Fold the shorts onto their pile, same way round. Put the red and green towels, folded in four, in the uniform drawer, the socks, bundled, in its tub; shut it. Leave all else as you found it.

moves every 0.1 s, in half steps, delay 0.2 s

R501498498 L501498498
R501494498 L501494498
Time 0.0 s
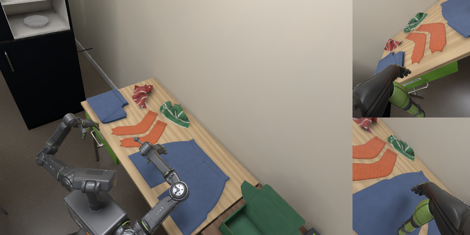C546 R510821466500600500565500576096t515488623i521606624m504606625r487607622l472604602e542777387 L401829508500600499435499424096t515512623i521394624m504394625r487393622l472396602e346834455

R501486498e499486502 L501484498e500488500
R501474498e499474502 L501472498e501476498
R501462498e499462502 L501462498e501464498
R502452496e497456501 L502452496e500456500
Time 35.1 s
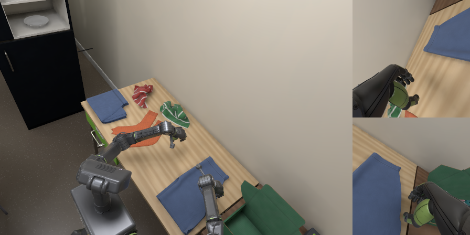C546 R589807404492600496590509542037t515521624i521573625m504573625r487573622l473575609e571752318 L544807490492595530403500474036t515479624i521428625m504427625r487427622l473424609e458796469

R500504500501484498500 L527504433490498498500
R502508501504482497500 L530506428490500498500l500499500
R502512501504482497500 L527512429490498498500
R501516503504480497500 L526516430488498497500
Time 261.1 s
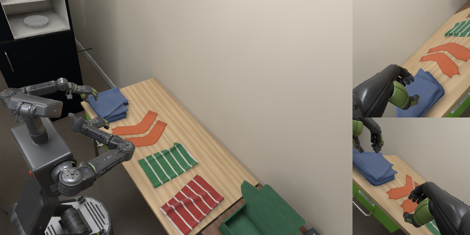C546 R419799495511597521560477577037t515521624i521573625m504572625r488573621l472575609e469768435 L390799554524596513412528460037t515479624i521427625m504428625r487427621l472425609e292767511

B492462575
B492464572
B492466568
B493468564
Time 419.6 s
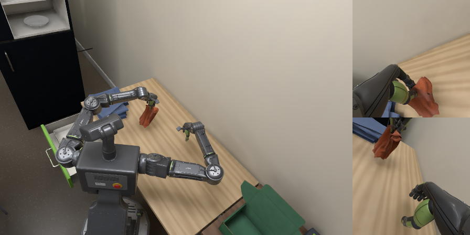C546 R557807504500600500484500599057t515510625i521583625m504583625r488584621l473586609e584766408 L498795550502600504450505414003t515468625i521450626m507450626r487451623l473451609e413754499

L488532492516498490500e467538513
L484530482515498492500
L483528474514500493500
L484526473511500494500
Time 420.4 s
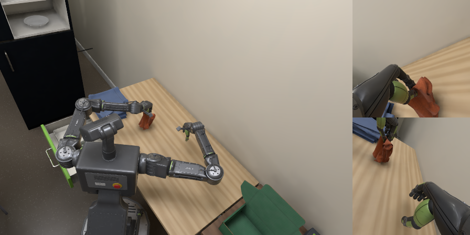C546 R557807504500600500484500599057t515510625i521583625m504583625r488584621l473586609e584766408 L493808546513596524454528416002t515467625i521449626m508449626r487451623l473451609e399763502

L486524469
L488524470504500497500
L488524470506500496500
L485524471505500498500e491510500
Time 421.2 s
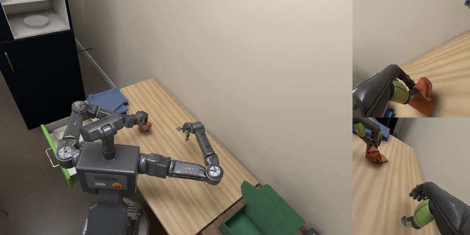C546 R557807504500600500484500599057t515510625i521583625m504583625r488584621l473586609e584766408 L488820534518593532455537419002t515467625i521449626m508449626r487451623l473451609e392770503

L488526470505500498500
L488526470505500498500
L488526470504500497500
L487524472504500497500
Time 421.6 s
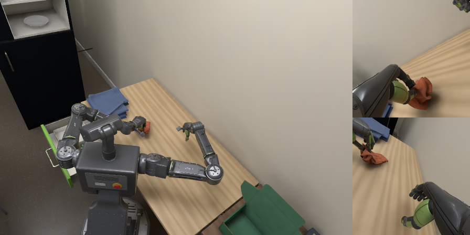C546 R557807504500600500484500599057t515510625i521583625m504583625r488584621l473586609e584766408 L486826528519592535456540420002t515467625i521449626m508449626r487451623l473451609e390775503

L489526473505500498500e503516499
L489526473505500498500
L489526471504500497500
L488526470
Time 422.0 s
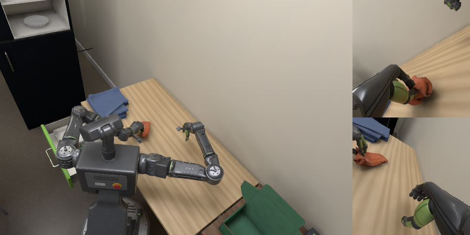C546 R557807504500600500484500599057t515510625i521583625m504583625r488584621l473586609e584766408 L484832522521590538456544421002t515467625i521449626m508449626r487451623l473451609e390780502

L489526473503500499500
L490526473504500497500
L491520478
L492514483503500499500
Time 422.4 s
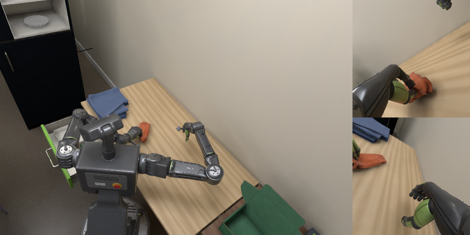C546 R557807504500600500484500599057t515510625i521583625m504583625r488584621l473586609e584766408 L482838516522589540457546422002t515467625i521449626m508449626r487451623l473451609e389786502

L495506491
hold
L499500497
hold
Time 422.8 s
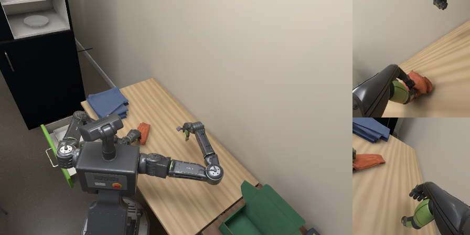C546 R557807504500600500484500599057t515510625i521583625m504583625r488584621l473586609e584766408 L481841513523588541457547423002t515467625i521449626m508449626r487451623l473451609e389790501

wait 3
Lt505462482i497521490m497511494r500500499l499498501
Lt502480492i499503498m497499497r500490501l498490501
Lt501503499i500484501m498488499r500480500l498477501
Lt500513499i499481500m500484499r501480499l501480500
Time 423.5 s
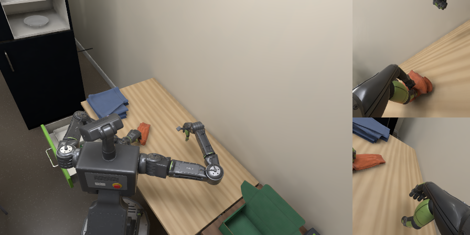C546 R557807504500600500484500599057t515510625i521583625m504583625r488584621l473586609e584766408 L481841513523588541457547423003t515467625i522449626m505448627r487450623l472450610e389790501

Lt500517500i499481499m500485499r501485498l501486499
Lt500514500i499488498m500487499l502493499
Lt500505500i500496499m500494500
Lt500500501
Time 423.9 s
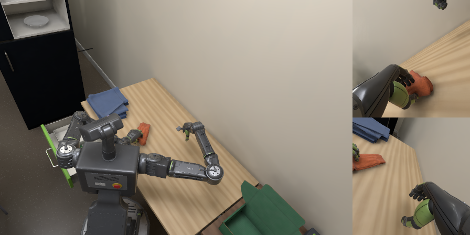C546 R557807504500600500484500599057t515510625i521583625m504583625r488584621l473586609e584766408 L481841513523588541457547423033t515478624i521428626m504431625r488429622l472429610e389790501

Li501502500l500499500
Lt500498500i500501500m500501500
Li500501500
hold
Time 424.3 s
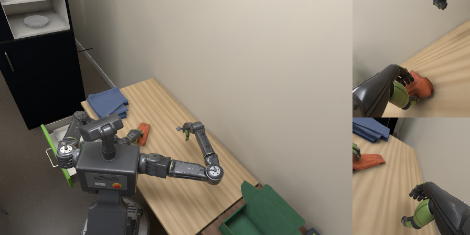C546 R557807504500600500484500599057t515510625i521583625m504583625r488584621l473586609e584766408 L481841513523588541457547423036t515479624i521427625m504427625r488427621l473425609e389790501

hold
L495486496497498501500t500506500i500494500m500494500r500494500l500493500e505488503
L495474491494498504500t500518500i500482500m500482500r500482500l500485500e506476505
L496460489489496506500t500519500i500482500m500482500r500482500l500485499e508466506
L494450490486494507500r500487500
L495450497483488508500l500495498
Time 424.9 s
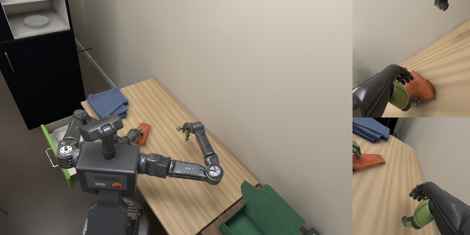C546 R557807504500600500484500599057t515510625i521583625m504583625r488584621l473586609e584766408 L480837512521590539458544421057t515489625i521416626m504417626r488416622l472414610e390787502

L497460505479484508500
L502466514476482509500
L502468523476482509500
L503472532479480508500
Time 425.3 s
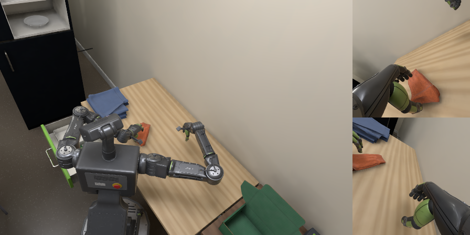C546 R557807504500600500484500599057t515510625i521583625m504583625r488584621l473586609e584766408 L480828512512596526464529411074t515499624i521409625m504409625r488408622l473409609e392780503

L503476541480480506500e522478501
L504480548480482506500e522478501
L505484551480484506500
L503490541485488504500
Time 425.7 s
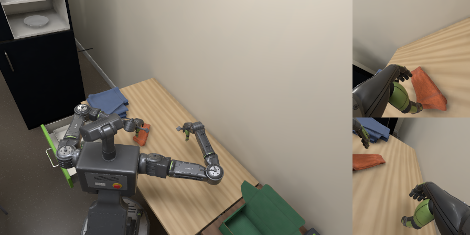C546 R557807504500600500484500599057t515510625i521583625m504583625r488584621l473586609e584766408 L480823520504599511477511403075t515499624i521409625m504409625r488408622l473409609e395776503

L502492529490492502500
L500496513
L499498502500498500500
hold
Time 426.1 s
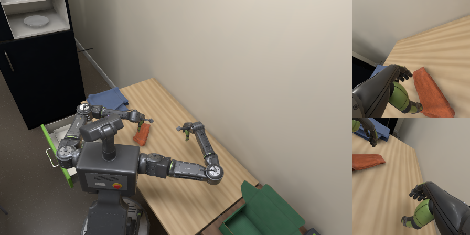C546 R557807504500600500484500599057t515510625i521583625m504583625r488584621l473586609e584766408 L481822528500600500484500401075t515499624i521409625m504409625r488408622l473409609e399774503

hold
L499508502t500498500i500501500r500504500l500501500
L501518503500502500500t500489501i500506501m500503500
L503530504500504500500t500496500i500504500m500504500
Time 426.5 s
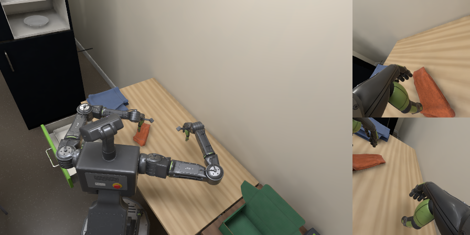C546 R557807504500600500484500599057t515510625i521583625m504583625r488584621l473586609e584766408 L482822528500600500485500401075t515499624i521409625m504409625r488408622l473409609e400774503

L504536506500504500500t501486500i500507500m500504500
L506540507500504500500t500501500i500499500m500501500
L504542506502504501500t500503500
L504542506503504499500i500497500e505518498
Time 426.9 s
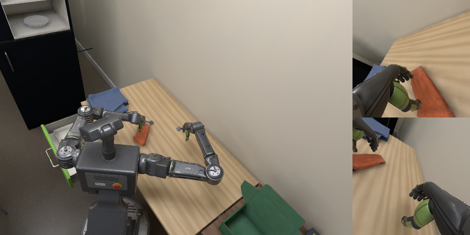C546 R557807504500600500484500599057t515510625i521583625m504583625r488584621l473586609e584766408 L483829529500600500482500402060t515489625i521415625m504412625r488412622l474414610e400778503

L504538506501504498500
L505530504500504500500
L503522504
L500510500
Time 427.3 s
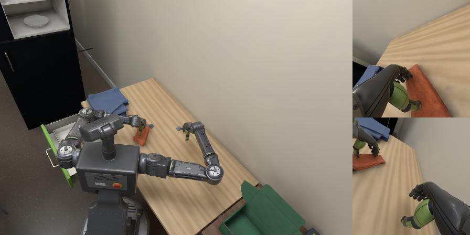C546 R557807504500600500484500599057t515510625i521583625m504583625r488584621l473586609e584766408 L484838531500600500479500402066t515494625i521412626m504412625r488412622l474414610e401782502

L498502499
hold
hold
hold
L496502498
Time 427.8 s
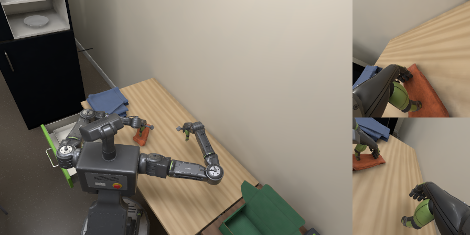C546 R557807504500600500484500599057t515510625i521583625m504583625r488584621l473586609e584766408 L484841531500600500478500402066t515494625i521412626m504412625r488412622l474414610e402784502

L496504498
L499506497
L499506497
L498506499
L498506499
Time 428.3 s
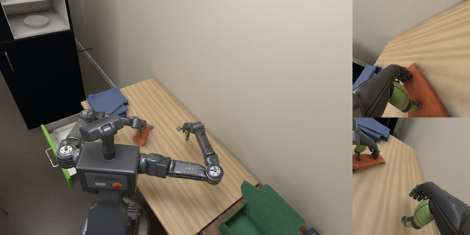C546 R557807504500600500484500599057t515510625i521583625m504583625r488584621l473586609e584766408 L484842531500600500479500402066t515494625i521412626m504412625r488412622l474414610e402785502

L498506499
L499504497
L497504496
L497506496
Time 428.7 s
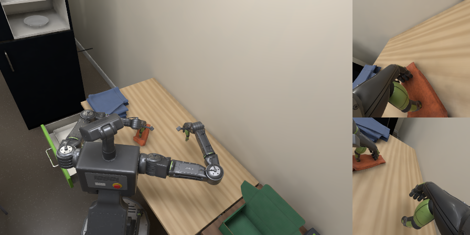C546 R557807504500600500484500599057t515510625i521583625m504583625r488584621l473586609e584766408 L484844532500600500479500402066t515494625i521412626m504412625r488412622l474414610e402786502

L498504499
L498502499i500501500m500501500
L499504497
hold
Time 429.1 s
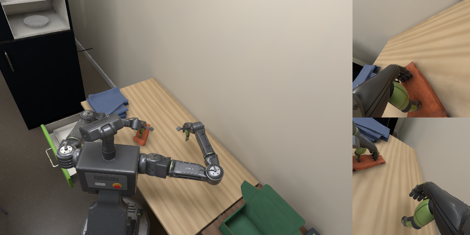C546 R557807504500600500484500599057t515510625i521583625m504583625r488584621l473586609e584766408 L484845532500600501479500402067t515494625i521412626m504412625r488412622l474414610e402787502

L497506496
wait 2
Lt500496500i500505500m500505501r500505500l499500499
Lm500505500l499500499
Lt500496500m500505500r500505500l499500499
Lt501495500i500505500m500505500r500505500l499498499
Li500505500m500505500r500505500l499497498
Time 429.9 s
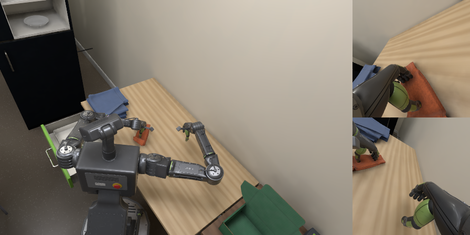C546 R557807504500600500484500599057t515510625i521583625m504583625r488584621l473586609e584766408 L484845531500600501479501402063t514493624i521415625m504415625r488415622l474416611e402787502

Li500505500m500505500r500505500l499497498
Lt500495500i500505500m500505500r500505500l499492498
Lt500495500i500505500m500505500r500505500
Lt500495500i500505500m500505500r500505500
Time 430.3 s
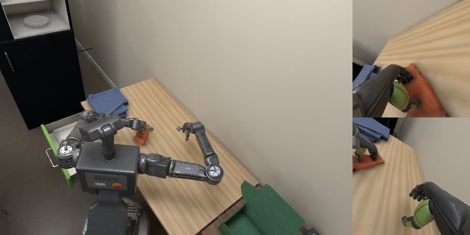C546 R557807504500600500484500599057t515510625i521583625m504583625r488584621l473586609e584766408 L484845531500600501479501402056t515491624i521419625m504420625r488421622l474418611e402787502

Lt501495500i500505500m500505500r500505500
Lt501495500i500505500m500505500r500505500
Lt501495500i500505500m500504500r500505500
Lt501500500i500505500m500504500r500505500
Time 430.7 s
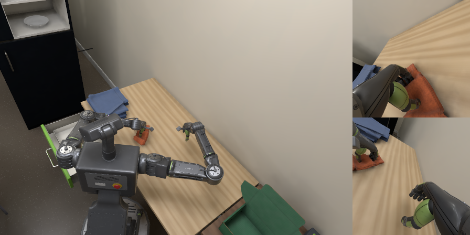C546 R557807504500600500484500599057t515510625i521583625m504583625r488584621l473586609e584766408 L485845531500600501479501402049t514488624i521423625m504425625r488427622l472410609e402787502

Lt500501500i500505500m500504500r500505500
Li500506500m500504500r500505500
Li500506500m500504500r500505500
Li500506500m500504501r500505500
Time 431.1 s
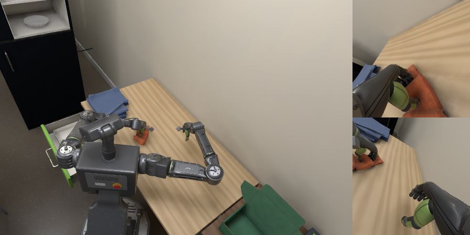C546 R557807504500600500484500599057t515510625i521583625m504583625r488584621l473586609e584766408 L484845531500600501479501402043t515487624i521428626m504429625r488433622l472410609e402787502

Li500506500m500504501r500505500
Li500507499m500504500r500505500
Li500507500m500505500r500505500
L497504496i500506500m500505500r500505500
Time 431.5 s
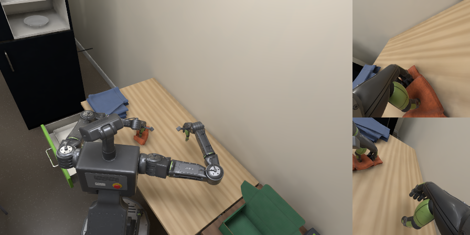C546 R557807504500600500484500599057t515510625i521583625m504583625r488584621l473586609e584766408 L485845532500600501479501402039t515488624i521434626m504434625r488439622l472410609e402787502

Li500506500m500505500r500505500
L497506496i500507499m500505500r500506500
Li500507499m500505500r500506500
Li500507499m500505500r500506500
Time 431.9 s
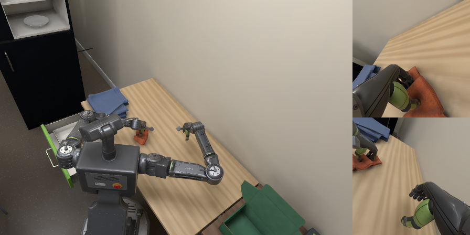C546 R557807504500600500484500599057t515510625i521583625m504583625r488584621l473586609e584766408 L485845532500600501479501402033t515488624i521440626m504440625r488444622l472410609e402787502

Lm500505500r500505499
Li500505500m500505500
Li500505499m500504500
Li500505499m500505500r500501500
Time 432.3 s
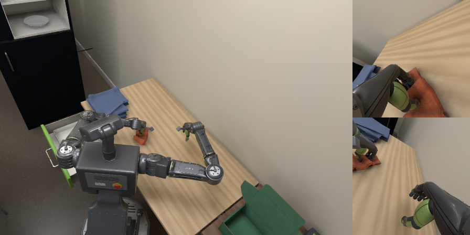C546 R557807504500600500484500599057t515510625i521583625m504583625r488584621l473586609e584766408 L484845532500600501479501402027t515488624i521447625m504446625r488451622l472410609e402787502

Li500504499m500505500
Lt500494500i500501500m499500500
Lt501478497i499507497m500503498
Lt503463492i498515493m501507496l500501500
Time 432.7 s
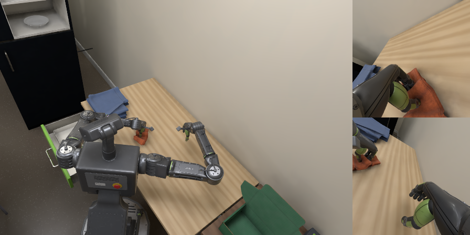C546 R557807504500600500484500599057t515510625i521583625m504583625r488584621l473586609e584766408 L484845532500600501479501402022t515489624i521451625m504451625r488453622l472410609e402787502

Lt504455485i497520489m501510494l500502501
Li497520489m501510495
Lt505462485m501511495l500502501
L498506499t505462485l500501500
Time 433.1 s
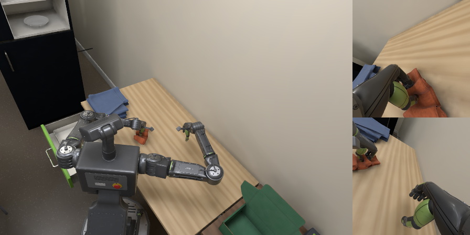C546 R557807504500600500484500599057t515510625i521583625m504583625r488584621l473586609e584766408 L484845531500600500479500402009t514477624i521453624m504453624r488453622l472411609e402787502

Lt505460484
Ll500499500
hold
Lm501511494
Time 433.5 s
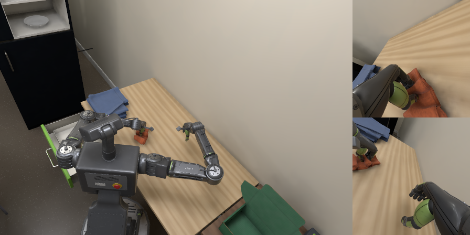C546 R557807504500600500484500599057t515510625i521583625m504583625r488584621l473586609e584766408 L484845531500600500479500402007t515476624i521453624m504453625r488453622l472414610e402787502

L498504499
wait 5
L498506499
hold
hold
hold
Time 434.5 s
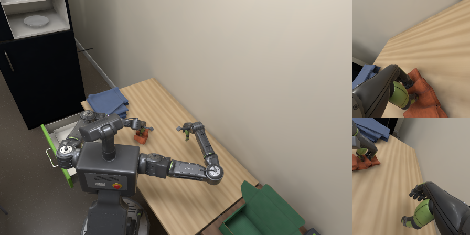C546 R557807504500600500484500599057t515510625i521583625m504583625r488584621l473586609e584766408 L484845531499600500479500402007t515476624i521453625m504453625r488453622l472412610e402787502

L498504499
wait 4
L498506499
hold
hold
hold
L498504499
hold
hold
hold
L498492499
L498482499
L497470496
L497458496
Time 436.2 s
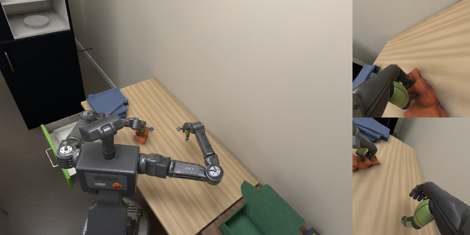C546 R557807504500600500484500599057t515510625i521583625m504583625r488584621l473586609e584766408 L484844531499600500479500402007t515476624i521453625m504453625r488453622l472412610e402787502

L496450498
L497450496
L495450496
L495450497e495472502
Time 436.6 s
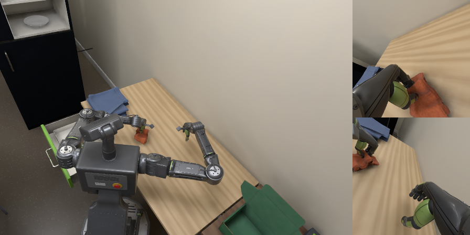C546 R557807504500600500484500599057t515510625i521583625m504583625r488584621l473586609e584766408 L484836531500600500479500402007t515475624i521453625m505453625r488453622l472412610e401783502

L490452498e490468502
L485454495
L478456494
L475456497
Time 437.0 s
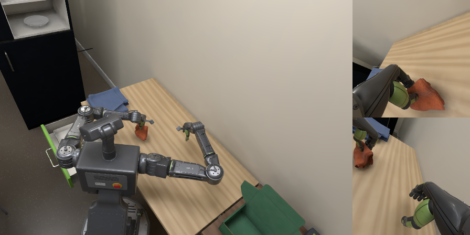C546 R557807504500600500484500599057t515510625i521583625m504583625r488584621l473586609e584766408 L483826531500600501479500402007t515475624i521453625m504453625r488453622l472412610e400777503

L473460496
L470462497
L475470497
L481478498
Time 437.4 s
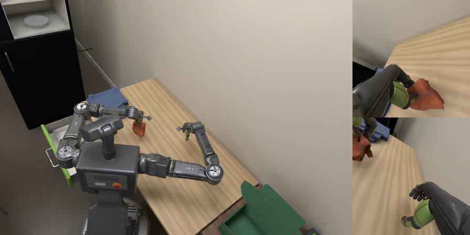C546 R557807504500600500484500599057t515510625i521583625m504583625r488584621l473586609e584766408 L478817530500600501479500402007t515475624i521453625m504453625r488453622l472412610e395772503

L490488498
hold
hold
hold
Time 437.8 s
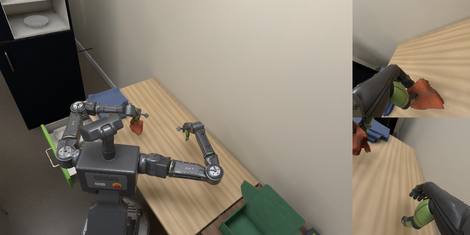C546 R557807504500600500484500599057t515510625i521583625m504583625r488584621l473586609e584766408 L475813530500600500479500402007t515475624i521453625m504453625r488453622l472412610e392770503

hold
hold
hold
Lt505460483
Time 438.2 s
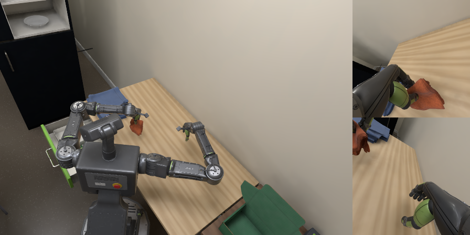C546 R557807504500600500484500599057t515510625i521583625m504583625r488584621l473586609e584766408 L475813530499600500479500402007t515475624i521453625m505453625r488453622l472412610e392770503

hold
hold
hold
hold
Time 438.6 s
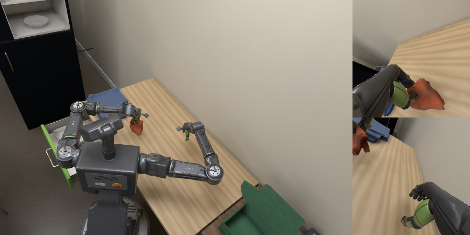C546 R557807504500600500484500599057t515510625i521583625m504583625r488584621l473586609e584766408 L475813530499600500479500402007t514475624i521452625m504452626r488453622l472412610e392770503

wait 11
L485496491500498500500
L470496484500494500500
L456496477500492500500
L446496474498490499500e461494495
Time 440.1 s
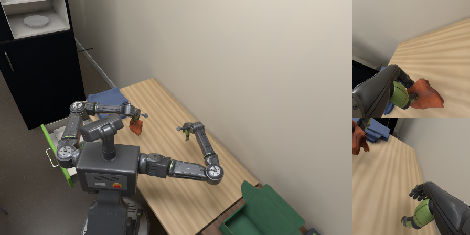C546 R557807504500600500484500599057t515510625i521583625m504583625r488584621l473586609e584766408 L473812529499600500480500402007t514475624i521452625m504452626r488453622l472412610e391770503

L439496474498488499500e455490492
L439496474500488500500
L439496476500488500500
L438496477500486500500
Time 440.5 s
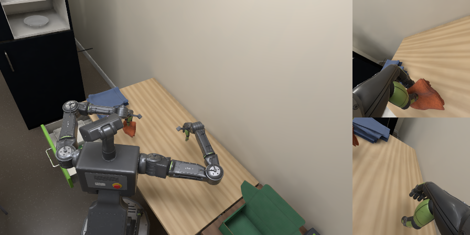C546 R557807504500600500484500599057t515510625i521583625m504583625r488584621l473586609e584766408 L461812524500600500488500401007t514475624i522452625m504452626r488452622l472412610e382769501

L437498479499486502500
L436498481497488501500
L437498484498488499500
L436498485500486500500
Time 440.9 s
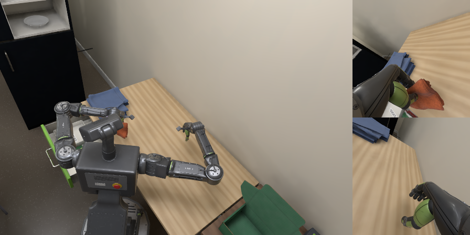C546 R557807504500600500484500599057t515510625i521583625m504583625r488584621l473586609e584766408 L448812519500600500498500400007t513475624i522453625m504452626r488452622l472412610e371770499

L436498485500486500500
L435500487499488502500e450498474
L434500491499488502500e452496471
L435500494500488500500e447498466
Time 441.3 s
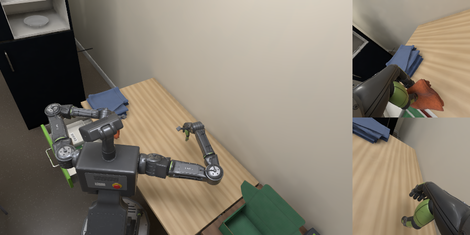C546 R557807504500600500484500599057t515510625i521583625m504583625r488584621l473586609e584766408 L434812516501600500507500400007t513475624i522452625m504452626r488452622l472412610e360771494

L434504495500488500500
L435504498500488500500
L436504499498488499500
L436504501499488502500
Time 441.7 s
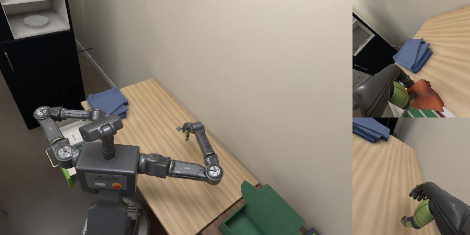C546 R557807504500600500484500599057t515510625i521583625m504583625r488584621l473586609e584766408 L419813515500600500516500401007t512475624i522453625m504452626r488452622l472412610e348771486

L435506502499488502500
L434508504500488500500
L435508507500488500500
L436510510500488500500
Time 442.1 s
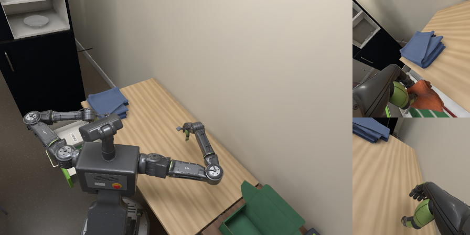C546 R557807504500600500484500599057t515510625i521583625m504583625r488584621l473586609e584766408 L405814516500600500525500403007t512475624i522453625m504452626r488452622l472412610e338773477

L437510512500488500500e467502453
L438512515500488500500e470498455
L439512518500488500500
L441514521500486500500
